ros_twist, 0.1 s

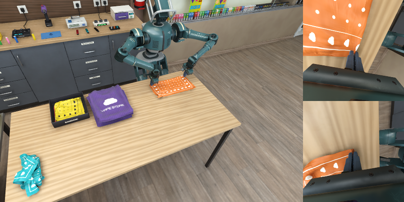R 320 -174 24, -26 -1 -97, -97 0 26, 2. L 319 179 23, -25 0 -97, -97 0 25, 2. Base. Camera 1435 -766 1102, -61 33 -72, 42 90 6

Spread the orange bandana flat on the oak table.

right_twist: {linear: {x: -0.005, y: -0.001, z: 0.000}, angular: {x: 0.00, y: 0.00, z: 0.00}}
right_gripper: {position: 0.019}
left_twist: {linear: {x: -0.004, y: -0.003, z: 0.000}, angular: {x: 0.00, y: 0.00, z: 0.00}}
left_gripper: {position: 0.018}
cmd_vel: {linear: {x: 0.000, y: 0.000}, angular: {z: 0.00}}
